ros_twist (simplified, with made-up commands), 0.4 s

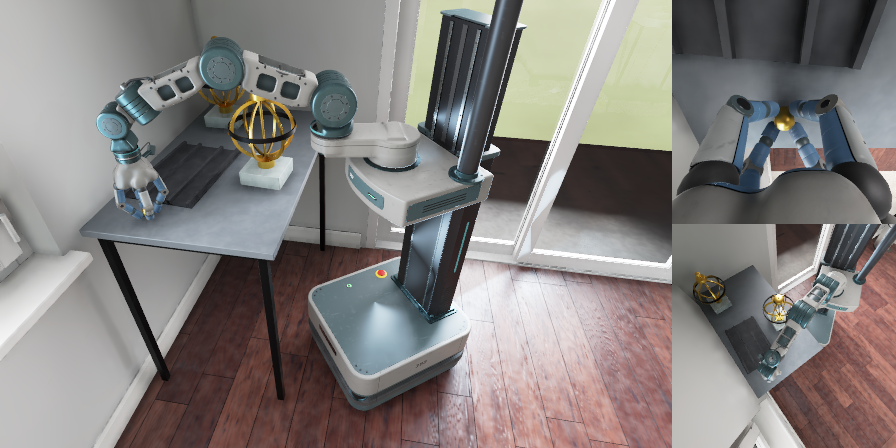R 697 -226 790, 0 0 -100, -15 99 0, 25, tips 0 -22 158, 23 0 158, 0 22 158, -21 0 159. Base. Camera 653 804 1457, -37 -69 -62, -89 46 2

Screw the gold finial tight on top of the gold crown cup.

twist: {linear: {x: 0.000, y: -0.001, z: 0.082}, angular: {x: 0.00, y: 0.00, z: 0.00}}
gripper: {position: 0.008}
thumb: {thumb_x: 0.000, thumb_y: 0.006, thumb_z: -0.002}
index: {index_x: -0.011, index_y: 0.000, index_z: -0.004}
middle: {middle_x: 0.000, middle_y: -0.012, middle_z: -0.006}
ring: {ring_x: 0.012, ring_y: 0.000, ring_z: -0.005}
cmd_vel: {linear: {x: 0.000, y: 0.000}, angular: {z: 0.000}}
